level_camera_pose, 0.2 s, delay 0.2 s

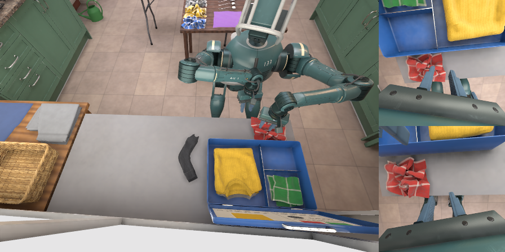R 271 793 505, 3 98 -21, -99 1 -13, 36. L 338 760 380, -1 100 -1, -93 -1 37, 35. Base. Camera 1725, -4 89 46, 100 5 0
R568698376503598479401501487036 L585690345499600499407499537035 B500500500

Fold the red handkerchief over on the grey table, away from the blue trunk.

L585690345499600500407499537035 B488535470
